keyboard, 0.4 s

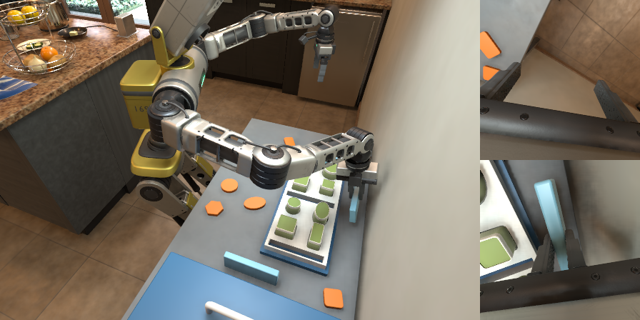R 359 697 596, 20 98 -9, 89 -22 -40, 17. L 313 536 1106, 0 100 0, 4 0 100, 110. Base. Camera 767, 0 68 74, 100 0 0

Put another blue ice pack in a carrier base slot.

R> a47 r38 w3 i3 e30 j4 x17
